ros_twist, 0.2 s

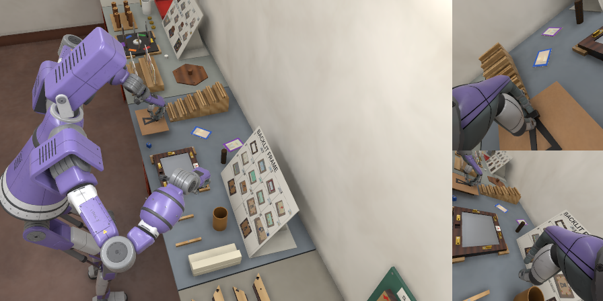R 460 -216 184, 7 7 -100, 70 71 9, 5, tips 15 32 125, 16 61 125, 6 43 74, -10 40 66. L 413 348 53, -10 0 -100, -100 -1 10, 9, tips 15 -33 124, 21 -57 125, 4 -57 125, -13 -51 122. Base. Camera 218 -1109 1388, 24 64 -73, 95 -31 4

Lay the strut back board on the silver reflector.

right_twist: {linear: {x: 0.000, y: 0.000, z: 0.000}, angular: {x: 0.00, y: 0.00, z: 0.00}}
right_gripper: {position: 0.004}
right_thumb: {thumb_x: 0.000, thumb_y: 0.000, thumb_z: 0.000}
right_index: {index_x: 0.000, index_y: 0.000, index_z: 0.000}
right_middle: {middle_x: 0.000, middle_y: 0.000, middle_z: 0.000}
right_ring: {ring_x: 0.000, ring_y: 0.000, ring_z: 0.000}
left_twist: {linear: {x: 0.031, y: -0.210, z: 0.021}, angular: {x: -0.04, y: 0.04, z: 0.00}}
left_gripper: {position: 0.000}
left_thumb: {thumb_x: 0.000, thumb_y: 0.000, thumb_z: 0.000}
left_index: {index_x: 0.000, index_y: 0.000, index_z: 0.000}
left_middle: {middle_x: 0.000, middle_y: 0.000, middle_z: 0.000}
left_ring: {ring_x: 0.000, ring_y: 0.000, ring_z: 0.000}
cmd_vel: {linear: {x: 0.000, y: 0.000}, angular: {z: 0.00}}
